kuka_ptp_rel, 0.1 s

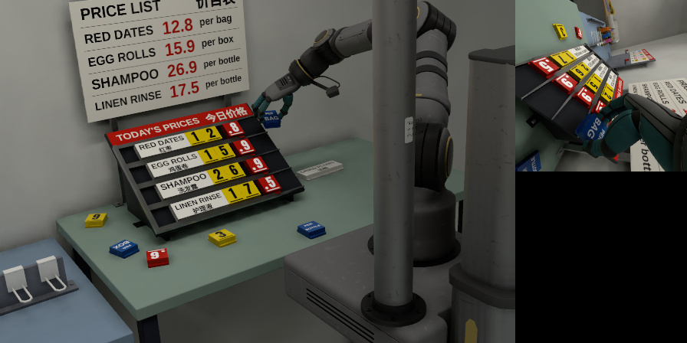R joints 56 48 54 77 13 51 -120, 604 -78 174, 53 1 -85, 12 99 8, 35, tips 13 13 104, 18 61 105, 3 60 105. Torso joints 511. Base. Camera -640 706 574, 81 -48 -34, -53 -84 -7

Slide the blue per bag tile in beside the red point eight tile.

PTP_REL {A1 -1.29, A2 1.19, A3 -0.42, A4 -1.82, A5 -0.74, A6 0.63, A7 -0.55}
GRIP(20.0)
